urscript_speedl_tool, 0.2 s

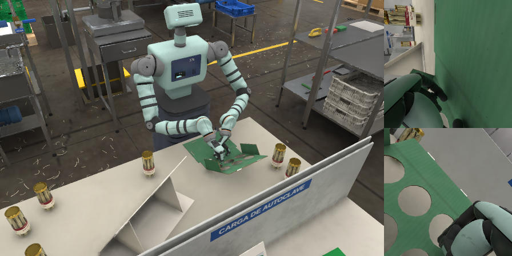R 143 1006 1034, 15 96 -23, 51 -27 -82, 0, tips 20 38 68, 14 41 105, 5 37 63. L 174 1080 1138, 36 75 -56, 84 0 54, 22, tips 17 -16 92, 13 -65 94, 5 -37 62. Base. Camera 1088, 0 61 79, 100 0 0

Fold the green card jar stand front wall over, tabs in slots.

speedl(in_tool([0.081, 0.200, -0.084, -0.13, 0.10, -0.28]), a=5) # right
rq_move(255) # right
set_thumb([0.000, 0.000, 0.000]) # right
set_index([0.000, 0.000, 0.000]) # right
set_middle([0.000, 0.000, 0.000]) # right
speedl(in_tool([-0.038, 0.000, -0.099, 0.02, 0.15, -0.31]), a=5) # left
rq_move(123) # left
set_thumb([-0.006, 0.023, -0.005]) # left
set_index([0.000, -0.007, -0.006]) # left
set_middle([0.000, 0.000, 0.000]) # left
set_base([0.000, 0.000, 0.00])
